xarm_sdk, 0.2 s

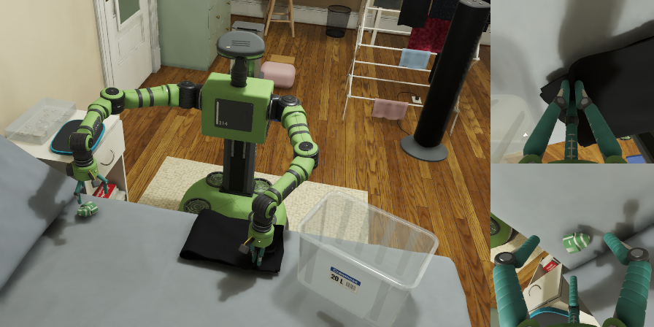R 525 -451 124, 0 0 -100, 98 -18 0, 102. L 631 202 52, 9 0 -100, 1 -100 0, 10. Camera 1692 281 1222, -80 -11 -58, -18 98 6
right.set_servo_cartesian([525.1, -451.1, 123.8, 179.9, -0.1, 79.7])
right.set_gripper_position(850)
left.set_servo_cartesian([630.7, 201.6, 52.4, -179.8, -5.1, 0.4])
left.set_gripper_position(86)

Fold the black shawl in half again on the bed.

right.set_servo_cartesian([525.0, -451.3, 123.8, 179.9, -0.1, 79.7])
left.set_servo_cartesian([630.7, 201.5, 52.2, -179.9, -5.1, 0.5])
left.set_gripper_position(74)
